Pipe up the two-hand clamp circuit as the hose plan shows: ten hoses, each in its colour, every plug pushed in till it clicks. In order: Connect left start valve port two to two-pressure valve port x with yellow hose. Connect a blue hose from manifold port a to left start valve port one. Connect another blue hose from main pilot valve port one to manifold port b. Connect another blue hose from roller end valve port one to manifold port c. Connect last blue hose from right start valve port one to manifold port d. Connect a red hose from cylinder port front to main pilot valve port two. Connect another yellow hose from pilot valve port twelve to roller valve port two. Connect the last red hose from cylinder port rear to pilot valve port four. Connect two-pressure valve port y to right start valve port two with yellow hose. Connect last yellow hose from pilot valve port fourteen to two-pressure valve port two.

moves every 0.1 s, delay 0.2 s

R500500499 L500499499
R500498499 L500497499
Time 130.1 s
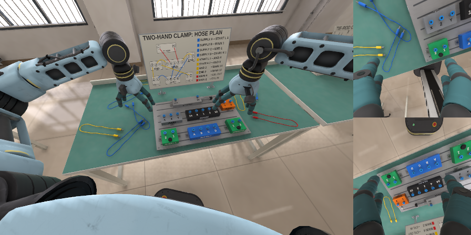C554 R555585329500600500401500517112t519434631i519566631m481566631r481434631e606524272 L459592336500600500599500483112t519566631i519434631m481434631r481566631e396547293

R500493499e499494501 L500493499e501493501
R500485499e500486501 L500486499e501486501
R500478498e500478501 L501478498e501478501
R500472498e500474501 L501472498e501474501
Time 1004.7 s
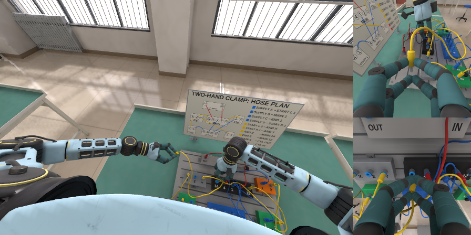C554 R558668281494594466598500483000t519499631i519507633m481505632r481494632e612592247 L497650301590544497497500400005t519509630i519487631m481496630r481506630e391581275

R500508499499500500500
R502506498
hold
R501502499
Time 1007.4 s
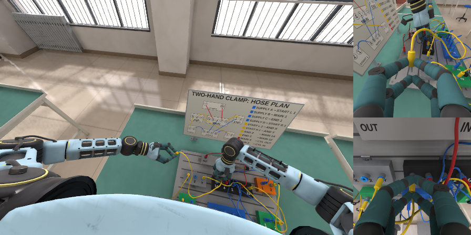C554 R559672281494593465598500483000t519499631i519507633m481505632r481494632e611594247 L497650301590544497497500400005t518509630i519488631m481496630r481506630e392581275

R501508499t500522486i500465475m500467477r500534476
R501509499t500523486i500464474m500466476r500535475
R502510499t500523485i500463473m500465475r500536474
R502511498t500524484i500462471m500464473r500537472
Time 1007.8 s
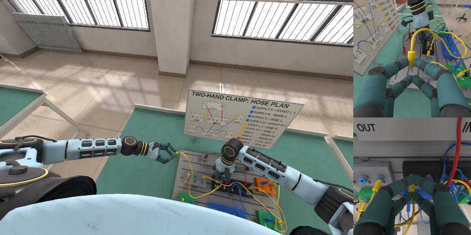C554 R559673281494593464598500482000t519499631i519508633m481506632r481493632e610595247 L497650301590544497497500400005t518509630i519488631m481496630r481506630e392581275

R502510499t500525483i500461470m500463472r500538471
Ri500460469m500462471r500539470
Rt500526482i500460468m500462470r500539469
Rt500527481i500459467m500461469r500540468
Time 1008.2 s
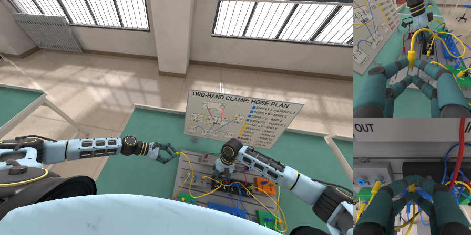C554 R560674282494593464598500483000t519499631i519508633m481505632r481494632e610595248 L497650302590544497497500400005t518509630i519488631m481496630r481506630e392582276

Ri500458466m500461468r500541467
Rt500528480i500457464m500460466r500541466
Rt500528479i500457463m500459465r500542464
Rt500529478i500456461m500459464r500543463
Rm500458463r500543462
